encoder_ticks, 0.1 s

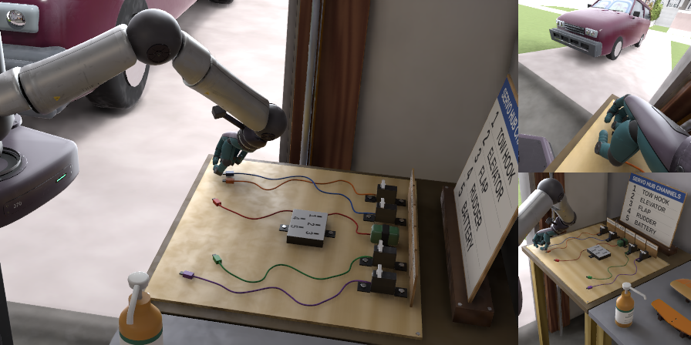R joints -34 65 21 70 25 65 -82, 300 450 18, -39 -25 -88, -54 84 0, 6, tips 18 32 105, 18 62 106, 6 43 73, -10 40 65, -21 39 59. Torso joints 754. Camera 1027 -842 833, -37 79 -48, 89 45 4
1658,2789,2291,2843,2338,2784,1118,6,18,32,105,18,62,106,6,43,73,-10,40,65,-21,39,59,754

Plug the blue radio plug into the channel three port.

1656,2802,2295,2854,2336,2737,1092,6,18,31,106,18,63,107,6,43,74,-10,40,66,-21,39,60,754
